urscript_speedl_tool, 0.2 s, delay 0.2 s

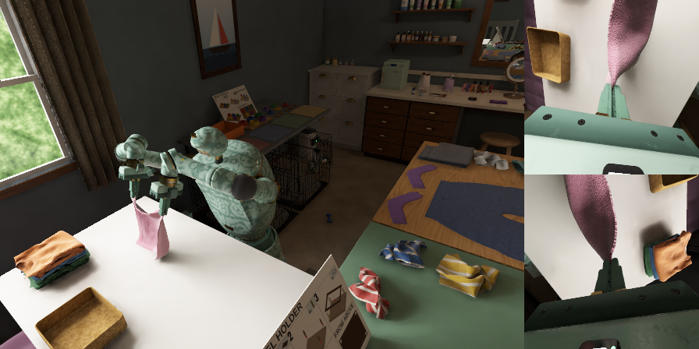R -579 681 1095, -16 93 -32, -63 -35 -69, 2. L -418 682 962, -29 93 -21, 59 35 73, 4. Base. Camera 920, -3 49 87, 100 6 0

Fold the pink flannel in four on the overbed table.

speedl(in_tool([0.064, 0.051, -0.055, -0.11, 0.06, -0.14]), a=5) # right
rq_move(252) # right
speedl(in_tool([-0.053, -0.026, -0.075, 0.18, -0.07, -0.14]), a=5) # left
rq_move(252) # left
set_base([0.000, 0.000, 0.00])
